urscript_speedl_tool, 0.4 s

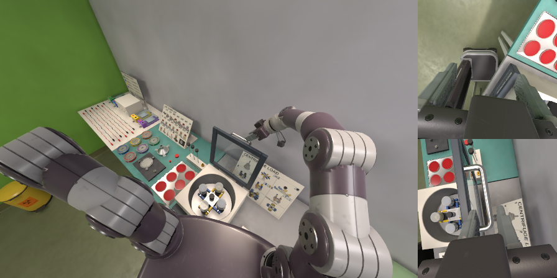R 212 514 497, -42 84 35, 65 1 76, 30. L -424 668 202, -1 100 0, 43 0 90, 94. Base. Camera 1849, 0 73 68, 100 0 0

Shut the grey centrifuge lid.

speedl(in_tool([-0.003, 0.002, 0.049, 0.00, 0.00, 0.00]), a=5) # right
rq_move(174) # right
speedl(in_tool([0.000, 0.000, 0.000, 0.00, 0.00, 0.00]), a=5) # left
rq_move(0) # left
set_base([0.000, 0.000, 0.000])
